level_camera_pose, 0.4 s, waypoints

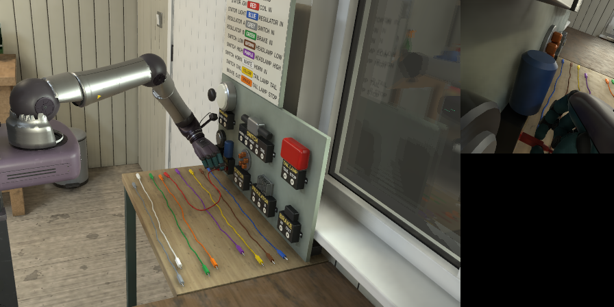R 14 695 1472, 42 91 -4, 42 -23 -88, 2, tips 16 35 106, 18 59 109, 7 45 62, -10 43 56, -22 42 51. Base. Camera 742, 3 39 92, 100 -7 0
R503674618542591496542477412002t500500500i500500500m500500500r500500500l500500500 B500500500

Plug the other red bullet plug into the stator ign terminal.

R503674618542591496542477412008t501496500i500505498m500499509r500497507l501497506
